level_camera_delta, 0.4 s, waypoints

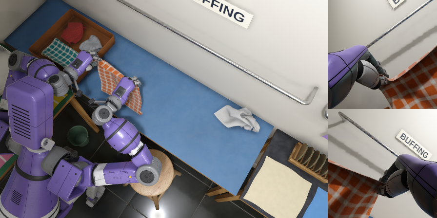R -120 1028 513, 38 74 55, 42 -67 61, 0, tips 15 40 125, 22 51 126, 5 50 126, -13 47 121. L -282 1028 625, 38 74 56, -42 67 -61, 0, tips 16 -40 125, 22 -51 126, 5 -44 124, -12 -47 122. Base. Camera 2126, 1 93 35, 100 -1 0

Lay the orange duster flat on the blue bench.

R568603605487500509500t505539478i497476487m500486492r500500500 L569603604486500509500t504462479i496524488m501508495r500500500 B500500500
